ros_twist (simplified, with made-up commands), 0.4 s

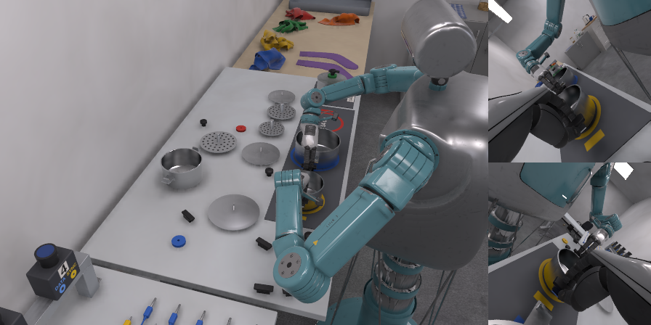R 374 -89 930, -5 17 -98, -33 93 18, 11, tips 16 33 124, 22 59 125, 7 59 125. L 326 84 927, 5 -18 -98, -23 96 -18, 11, tips 15 -35 123, 21 -61 125, 5 -61 125. Base. Camera -31 1001 1796, 42 -68 -60, -86 -52 0

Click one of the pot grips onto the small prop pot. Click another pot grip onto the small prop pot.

right_twist: {linear: {x: 0.000, y: 0.000, z: -0.014}, angular: {x: 0.00, y: 0.00, z: 0.00}}
right_gripper: {position: 0.000}
right_thumb: {thumb_x: 0.000, thumb_y: 0.000, thumb_z: 0.000}
right_index: {index_x: 0.000, index_y: 0.000, index_z: 0.000}
right_middle: {middle_x: 0.000, middle_y: 0.000, middle_z: 0.000}
left_twist: {linear: {x: 0.001, y: -0.002, z: 0.013}, angular: {x: 0.00, y: 0.00, z: 0.00}}
left_gripper: {position: 0.000}
left_thumb: {thumb_x: 0.000, thumb_y: 0.000, thumb_z: 0.000}
left_index: {index_x: 0.000, index_y: 0.000, index_z: 0.000}
left_middle: {middle_x: 0.000, middle_y: 0.000, middle_z: 0.000}
cmd_vel: {linear: {x: 0.000, y: 0.000}, angular: {z: 0.000}}
